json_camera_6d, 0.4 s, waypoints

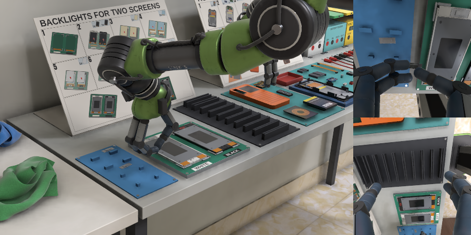R 183 -111 1359, -2 92 39, 68 30 -66, 115, tips 0 -66 146, 12 65 147, -12 65 147. L -49 73 1167, 3 90 43, 74 -30 60, 3, tips 0 11 129, 12 -12 132, -12 -6 130. Base. Camera 1366, 3 -92 -39
{"right": {"position": [0.183, -0.111, 1.359], "rotation": [0.729, -0.254, 0.636, 0.684, 0.302, -0.664], "gripper": 0.115, "thumb": [0.000, -0.066, 0.146], "index": [0.012, 0.065, 0.147], "middle": [-0.012, 0.065, 0.147]}, "left": {"position": [-0.049, 0.073, 1.167], "rotation": [-0.669, -0.301, 0.680, 0.743, -0.303, 0.597], "gripper": 0.003, "thumb": [0.000, 0.011, 0.129], "index": [0.012, -0.012, 0.132], "middle": [-0.012, -0.006, 0.130]}, "base": [0.000, 0.000, 0.000]}

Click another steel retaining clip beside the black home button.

{"right": {"position": [0.183, -0.111, 1.359], "rotation": [0.729, -0.254, 0.636, 0.684, 0.302, -0.664], "gripper": 0.114, "thumb": [0.000, -0.067, 0.146], "index": [0.012, 0.066, 0.147], "middle": [-0.012, 0.066, 0.147]}, "left": {"position": [0.068, 0.055, 1.219], "rotation": [-0.678, -0.303, 0.669, 0.735, -0.284, 0.616], "gripper": 0.000, "thumb": [0.000, 0.008, 0.128], "index": [0.012, -0.007, 0.129], "middle": [-0.012, -0.007, 0.129]}, "base": [0.000, 0.000, 0.000]}
